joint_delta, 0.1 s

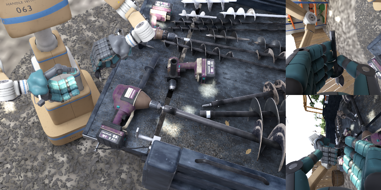R joints 29 11 100 85 -83 121, 538 18 454, 10 97 -20, 12 -21 -97, 60, tips 0 -44 180, 43 41 184, 14 41 184, -14 41 184, -43 41 184. L joints 26 37 99 102 -99 -69, 467 163 402, -11 -86 -50, 22 47 -86, 7, tips 0 22 179, 43 -10 183, 14 -10 183, -14 -10 183, -43 -10 183. Torso joints 663. Camera 1325 -66 1581, -44 25 -86, 45 89 2

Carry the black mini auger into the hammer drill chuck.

R490520477525535503501t500500500i500501500m500499500r500500500l500499500 L522444489484529541493t500484494i500507497m500507497r500507497l500507497
